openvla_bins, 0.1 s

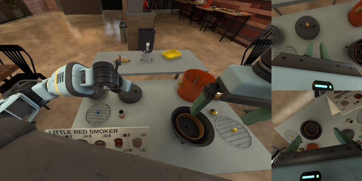R 209 59 223, 0 66 76, -98 -16 14, 110. L -51 -18 497, 26 15 95, 90 33 -29, 22. Base. Head 12 49. Camera 628, 0 -66 -75

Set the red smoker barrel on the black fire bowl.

128 128 128 128 128 128 255 128 128 128 128 128 128 52 126 130 128 128 128
